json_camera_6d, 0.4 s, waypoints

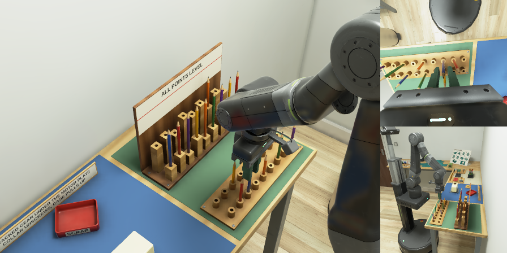R 143 106 1032, 0 72 69, -63 54 -56, 20. Base. Camera 890, -1 -72 -69
{"arm": {"position": [0.143, 0.106, 1.032], "rotation": [0.780, 0.428, -0.456, -0.626, 0.540, -0.563], "gripper": 0.020}, "base": [0.000, 0.000, 0.000]}

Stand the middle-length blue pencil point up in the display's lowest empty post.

{"arm": {"position": [0.143, 0.106, 1.032], "rotation": [0.777, 0.433, -0.457, -0.629, 0.541, -0.558], "gripper": 0.000}, "base": [-0.001, 0.000, 0.000]}
